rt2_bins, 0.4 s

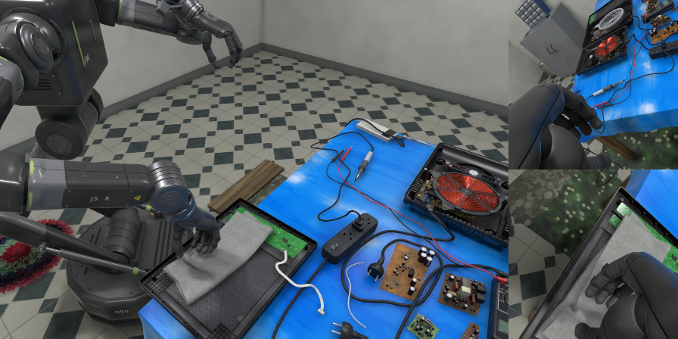R 326 -434 58, -25 -25 -94, 67 66 -35, 32, tips 15 23 124, 21 70 125, 4 70 125, -12 70 121, -28 72 109. L 435 -22 326, 16 -7 -98, -93 33 -17, 28, tips 15 -25 124, 21 -68 125, 4 -68 125, -12 -69 122, -28 -71 109. Camera 428 -914 667, 8 77 -63, 99 -10 0

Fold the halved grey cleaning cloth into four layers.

0 175 171 139 152 105 127 170 128 128 128 128 128 128 128 128 128 128 128 128 128 128 128 128 128 128 128 128 128 180 128 128 128 128 128 128 128 128 128 128 128 128 128 128 128
